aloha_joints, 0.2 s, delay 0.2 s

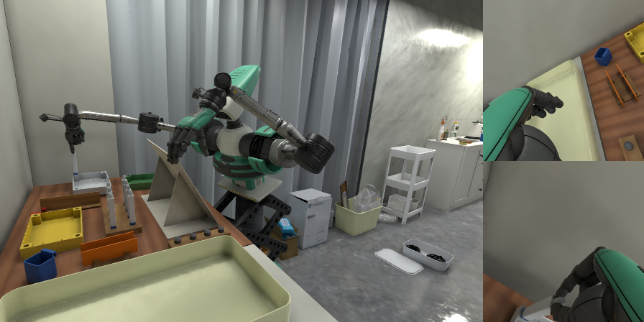R joints 122 49 -102 41 -123 101 -90, 595 -610 176, 0 -2 -100, -28 -96 2, 0, tips 15 36 124, 16 57 125, 7 45 63, -10 43 56, -22 42 51. L joints 123 64 -67 113 84 -98 47, 503 239 304, 0 0 -100, -100 0 0, 96, tips 15 12 123, 21 -106 124, 4 -106 125, -13 -107 122, -28 -104 102. Torso joints 137. Base. Camera 917 845 479, -70 -67 -25, -70 71 4
[2.154, 1.116, -1.172, 1.970, 1.472, -1.713, 0.817, 1.00, 0.015, 0.012, 0.123, 0.021, -0.106, 0.124, 0.004, -0.106, 0.125, -0.013, -0.107, 0.122, -0.028, -0.104, 0.102, 2.133, 0.855, -1.772, 0.712, -2.140, 1.763, -1.563, 0.00, 0.015, 0.036, 0.124, 0.016, 0.057, 0.125, 0.007, 0.045, 0.063, -0.010, 0.043, 0.056, -0.022, 0.042, 0.051, 0.137, 0.000, 0.000, 0.000]

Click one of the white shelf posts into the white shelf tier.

[2.152, 1.117, -1.172, 1.970, 1.472, -1.712, 0.817, 1.00, 0.015, 0.012, 0.123, 0.021, -0.106, 0.124, 0.004, -0.106, 0.125, -0.013, -0.107, 0.122, -0.028, -0.104, 0.102, 2.122, 0.857, -1.772, 0.715, -2.138, 1.756, -1.555, 0.00, 0.016, 0.044, 0.122, 0.018, 0.049, 0.123, 0.007, 0.044, 0.063, -0.010, 0.042, 0.056, -0.021, 0.042, 0.051, 0.137, 0.000, 0.000, 0.000]
